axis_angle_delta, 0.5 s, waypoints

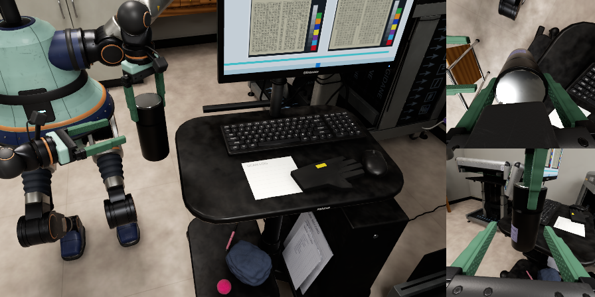R 364 199 894, -40 91 -14, 91 41 0, 80. L 337 297 923, 0 0 -100, -52 85 0, 75. Camera 1083 261 1409, -73 23 -65, 29 96 1

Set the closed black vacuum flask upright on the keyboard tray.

right position: 0.2 -0.5 0.1; rotation: -0.36 0.09 0.93 0.2
left position: 7.2 7.1 -0.5; rotation: 0.01 0.00 1.00 31.5; gripper: 6.5
